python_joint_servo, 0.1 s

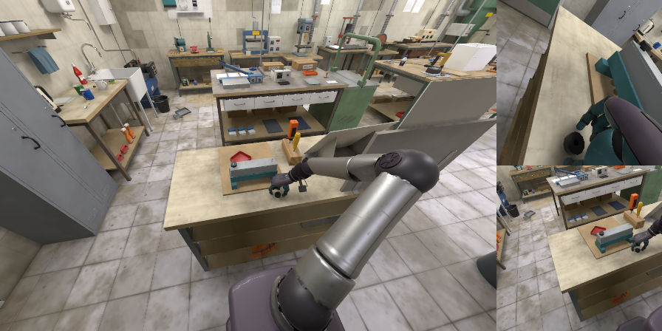R joints 59 51 43 98 7 43 -99, 495 -106 19, 0 0 -100, 39 92 0, 28, tips 14 16 125, 15 75 126, 6 44 66, -10 41 58, -22 41 52. Torso joints 678. Base. Camera 23 137 708, 71 -14 -69, -19 -98 0
arm.servo_j([1.038, 0.890, 0.759, 1.717, 0.114, 0.759, -1.736])
arm.gripper.move(0.028)
arm.move_thumb(0.014, 0.016, 0.125)
arm.move_index(0.015, 0.075, 0.126)
arm.move_middle(0.006, 0.044, 0.066)
arm.move_ring(-0.010, 0.041, 0.058)
arm.move_little(-0.022, 0.041, 0.052)
torso.move(0.678)
base.move(0.000, 0.000, 0.000)

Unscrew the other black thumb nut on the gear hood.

arm.servo_j([1.040, 0.885, 0.761, 1.717, 0.115, 0.763, -1.735])
arm.gripper.move(0.027)
arm.move_thumb(0.015, 0.018, 0.124)
arm.move_middle(0.006, 0.043, 0.073)
arm.move_ring(-0.010, 0.041, 0.063)
arm.move_little(-0.021, 0.040, 0.057)
